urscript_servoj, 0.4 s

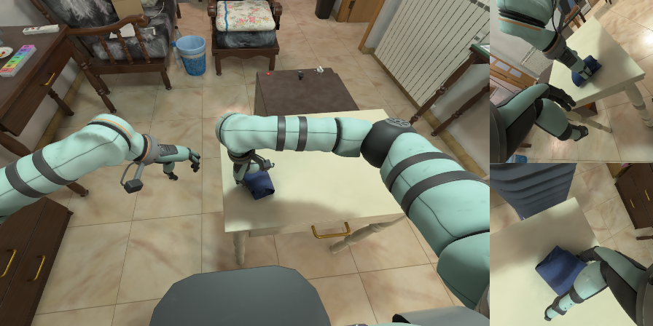R joints 72 30 -72 98 105 -117 15, 425 -83 845, 17 -69 -70, -17 68 -71, 81, tips 13 -12 103, 18 86 105, 4 86 106. L joints 47 56 -45 121 88 -73 22, 423 113 897, 0 0 -100, -45 89 0, 40, tips 12 -13 105, 18 -66 106, 3 -66 105. Torso joints 242. Base. Head -6 49. Camera 134 -8 1355, 55 -7 -83, -10 -99 1
servoj([1.2515, 0.5284, -1.2507, 1.7043, 1.8313, -2.0370, 0.2623]) # right
rq_move(0) # right
set_thumb([0.013, -0.012, 0.103]) # right
set_index([0.018, 0.086, 0.105]) # right
set_middle([0.004, 0.086, 0.106]) # right
servoj([0.8159, 0.9848, -0.7783, 2.1189, 1.5289, -1.2691, 0.3871]) # left
rq_move(127) # left
set_thumb([0.012, -0.013, 0.105]) # left
set_index([0.018, -0.066, 0.106]) # left
set_middle([0.003, -0.066, 0.105]) # left
set_torso([0.242])
set_base([0.000, 0.000, 0.0000])
set_head([-0.1031, 0.8552])

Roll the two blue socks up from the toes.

servoj([1.2378, 0.5511, -1.1605, 1.7557, 1.8783, -2.0111, 0.2415]) # right
set_thumb([0.013, -0.011, 0.104]) # right
set_index([0.018, 0.092, 0.103]) # right
set_middle([0.004, 0.093, 0.104]) # right
servoj([0.8156, 0.9826, -0.7800, 2.1191, 1.5258, -1.2699, 0.3893]) # left
rq_move(128) # left
set_thumb([0.013, -0.012, 0.105]) # left
set_middle([0.003, -0.065, 0.106]) # left
set_base([0.000, 0.000, 0.0003])
